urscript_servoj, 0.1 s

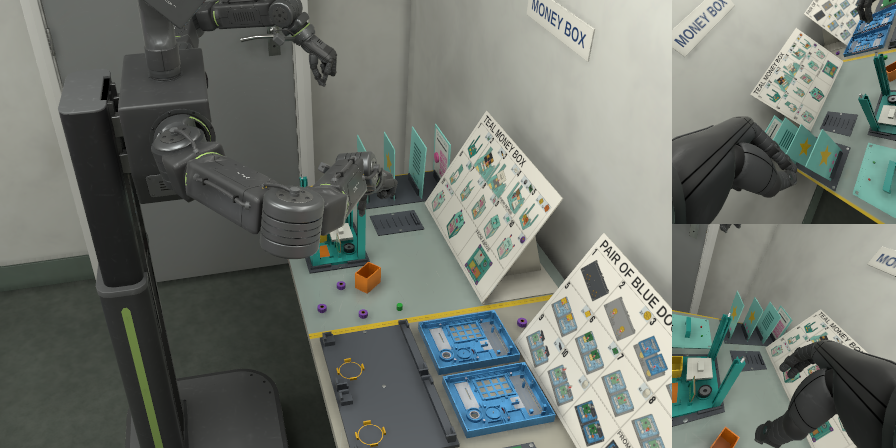R joints 99 64 -111 127 74 -31 29, 446 -119 235, -1 23 -97, 71 68 16, 63, tips 12 1 105, 20 77 105, 5 77 105, -8 34 55, -18 33 50. L joints 108 92 -96 125 92 -62 5, 426 327 318, 1 0 -100, -88 48 -1, 0, tips 11 -33 104, 16 -40 105, 5 -37 59, -8 -34 52, -18 -33 47. Torso joints 784. Base. Camera 130 -1380 1092, 15 80 -58, 98 -20 -2
servoj([1.7343, 1.1153, -1.9440, 2.2127, 1.2920, -0.5363, 0.4992]) # right
rq_move(54) # right
set_thumb([0.012, 0.001, 0.105]) # right
set_index([0.020, 0.077, 0.105]) # right
set_middle([0.005, 0.077, 0.105]) # right
set_ring([-0.008, 0.034, 0.055]) # right
set_little([-0.018, 0.033, 0.050]) # right
servoj([1.8807, 1.6050, -1.6835, 2.1798, 1.6134, -1.0889, 0.0922]) # left
rq_move(255) # left
set_thumb([0.011, -0.033, 0.104]) # left
set_index([0.016, -0.040, 0.105]) # left
set_middle([0.005, -0.037, 0.059]) # left
set_ring([-0.008, -0.034, 0.052]) # left
set_little([-0.018, -0.033, 0.047]) # left
set_torso([0.784])
set_base([0.000, 0.000, 0.0000])

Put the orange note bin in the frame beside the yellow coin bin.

servoj([1.5494, 1.1045, -1.9595, 2.1508, 1.0280, -0.4280, 0.6180]) # right
set_thumb([0.012, 0.001, 0.104]) # right
set_middle([0.005, 0.078, 0.105]) # right
servoj([1.8801, 1.6043, -1.6840, 2.1790, 1.6125, -1.0884, 0.0919]) # left
set_thumb([0.012, -0.036, 0.104]) # left
set_index([0.016, -0.042, 0.105]) # left
set_base([0.000, 0.000, 0.0001])
